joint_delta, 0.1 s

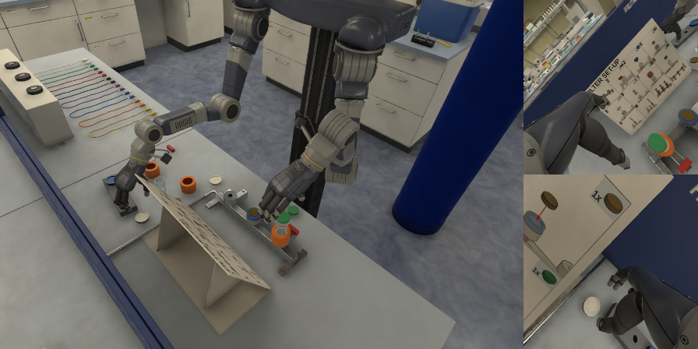R joints -10 35 12 58 0 -56 -12, 644 -146 94, 0 0 -100, 98 18 0, 62, tips 15 8 124, 24 85 125, 6 86 125, -10 41 66, -22 39 60. L joints 42 29 -17 115 33 -108 -21, 442 299 293, 0 0 -100, -96 28 0, 96, tips 15 12 123, 21 -106 124, 4 -106 125, -13 -107 122, -28 -104 102. Torso joints 765. Base. Camera 874 628 895, -53 -50 -68, -71 70 4

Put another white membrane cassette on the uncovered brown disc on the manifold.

R500499499492500510500499t500500500i500500500m500500500r500500500l500500500 L500501500499500500500500 B500500500
